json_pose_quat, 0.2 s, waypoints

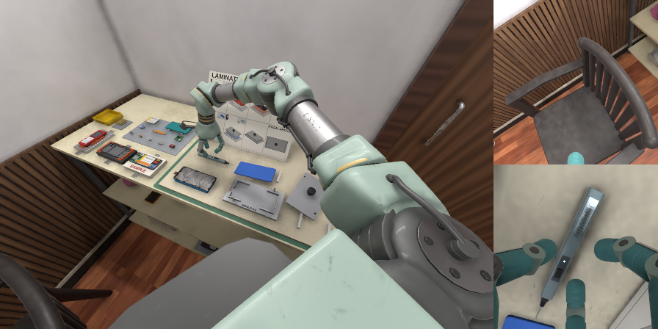R 652 -229 57, 7 6 -100, 46 -89 -2, 37, tips 0 -26 147, 23 13 147, -23 13 146. L 353 489 335, 79 20 -58, 35 -92 16, 142, tips 0 82 147, 71 -41 147, -71 -41 147. Base. Head -33 47. Camera 93 -44 577, 57 -38 -73, -55 -83 0
{"right": {"position": [0.652, -0.229, 0.057], "rotation": [0.019, -0.970, -0.239, -0.038], "gripper": 0.037, "thumb": [0.000, -0.026, 0.147], "index": [0.023, 0.013, 0.147], "middle": [-0.023, 0.013, 0.146]}, "left": {"position": [0.353, 0.489, 0.335], "rotation": [0.010, -0.866, -0.198, -0.460], "gripper": 0.142, "thumb": [0.000, 0.082, 0.147], "index": [0.071, -0.041, 0.147], "middle": [-0.071, -0.041, 0.147]}, "base": [0.000, 0.000, 0.000], "head": [-0.584, 0.816]}

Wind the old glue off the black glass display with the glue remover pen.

{"right": {"position": [0.654, -0.226, 0.055], "rotation": [0.000, -0.959, -0.284, -0.002], "middle": [-0.024, 0.014, 0.147]}, "left": {"position": [0.353, 0.490, 0.335], "rotation": [0.010, -0.865, -0.198, -0.460]}}
